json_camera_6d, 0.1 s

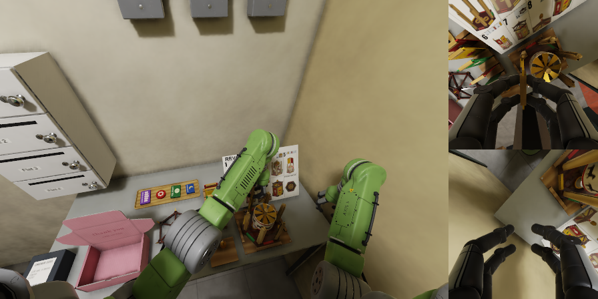R 418 236 664, 7 66 75, -86 -34 37, 26, tips 18 -21 147, 18 21 147, -18 20 146, -18 -21 146. L 113 168 662, 0 73 68, 95 22 -23, 4, tips 19 9 146, 18 -10 146, -18 -9 146, -18 10 146. Base. Camera 846, 0 -74 -67
{"right": {"position": [0.418, 0.236, 0.664], "rotation": [-0.500, 0.674, -0.544, -0.863, -0.339, 0.374], "gripper": 0.026, "thumb": [0.018, -0.021, 0.147], "index": [0.018, 0.021, 0.147], "middle": [-0.018, 0.020, 0.146], "ring": [-0.018, -0.021, 0.146]}, "left": {"position": [0.113, 0.168, 0.662], "rotation": [0.321, -0.643, 0.696, 0.947, 0.220, -0.234], "gripper": 0.004, "thumb": [0.019, 0.009, 0.146], "index": [0.018, -0.010, 0.146], "middle": [-0.018, -0.009, 0.146], "ring": [-0.018, 0.010, 0.146]}, "base": [0.000, 0.000, 0.000]}

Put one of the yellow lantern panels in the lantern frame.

{"right": {"position": [0.418, 0.236, 0.665], "rotation": [-0.500, 0.674, -0.544, -0.863, -0.339, 0.374], "gripper": 0.026, "thumb": [0.018, -0.021, 0.147], "index": [0.018, 0.020, 0.147], "middle": [-0.018, 0.020, 0.146], "ring": [-0.018, -0.020, 0.146]}, "left": {"position": [0.113, 0.198, 0.689], "rotation": [0.320, -0.644, 0.695, 0.947, 0.218, -0.235], "gripper": 0.000, "thumb": [0.019, -0.013, 0.134], "index": [0.018, 0.022, 0.128], "middle": [-0.018, 0.022, 0.128], "ring": [-0.018, -0.019, 0.128]}, "base": [0.000, 0.000, 0.000]}
